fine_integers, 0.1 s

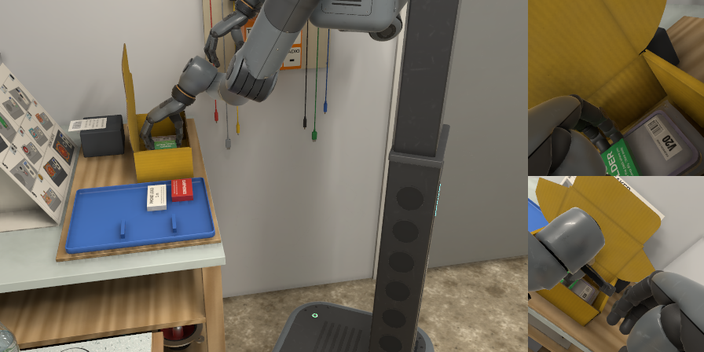R 446 -173 1041, 0 1 -100, 85 52 0, 36, tips 16 21 124, 26 73 125, 6 73 124, -15 73 121. L 558 10 855, 0 0 -100, -85 -52 -1, 55, tips 17 -9 124, 27 -80 125, 6 -80 125, -16 -80 121. Base. Camera -192 1213 1490, 31 -82 -47, -94 -35 -1
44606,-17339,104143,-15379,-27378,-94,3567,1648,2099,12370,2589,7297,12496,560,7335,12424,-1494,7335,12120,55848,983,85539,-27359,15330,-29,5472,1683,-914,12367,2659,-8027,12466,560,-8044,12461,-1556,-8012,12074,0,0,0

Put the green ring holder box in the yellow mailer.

44591,-17311,104151,-15379,-27378,-93,3560,1657,2078,12372,2550,7252,12499,560,7329,12470,-1536,7394,12120,55846,1008,85467,-27364,15332,-38,3987,1676,-1659,12316,2659,-7672,12414,560,-7789,12404,-1556,-7913,12074,2,1,0
